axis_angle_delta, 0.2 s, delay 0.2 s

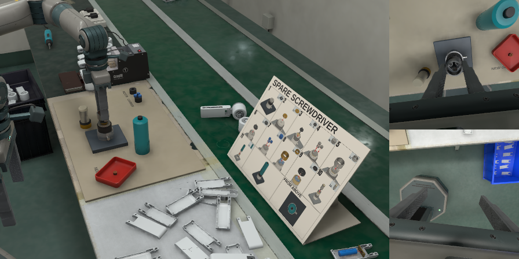R 408 -309 236, 0 0 -100, 0 -100 0, 128. L 597 196 119, -1 0 -100, 22 -98 0, 39. Base. Camera 651 -1083 897, 16 81 -56, 98 -19 0

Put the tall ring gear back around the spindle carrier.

right rotation: -0.96 -0.27 0.03 0.1
left position: 0.2 -0.2 0.0; rotation: -0.47 -0.88 -0.01 0.1; gripper: 2.9
base: 0.0 0.0 0.0
